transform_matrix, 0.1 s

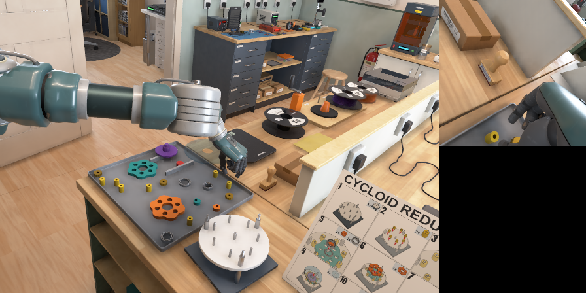R 628 -253 70, 0 0 -100, 50 -86 1, 14, tips 15 26 125, 15 67 125, 6 44 75, -10 40 66, -21 39 60. Base. Camera -46 -775 659, 65 56 -51, 70 -70 12
matrix: 0.864 0.504 0.003 0.628 0.504 -0.864 -0.005 -0.253 0.000 0.005 -1.000 0.070; gripper: 0.014; thumb: 0.015 0.026 0.125; index: 0.015 0.067 0.125; middle: 0.006 0.044 0.075; ring: -0.010 0.040 0.066; little: -0.021 0.039 0.060
base: 0.000 0.000 0.000

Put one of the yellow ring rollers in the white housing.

matrix: 0.864 0.504 0.002 0.629 0.504 -0.864 -0.005 -0.253 0.000 0.005 -1.000 0.062; index: 0.015 0.068 0.125; middle: 0.006 0.044 0.074; little: -0.021 0.039 0.059
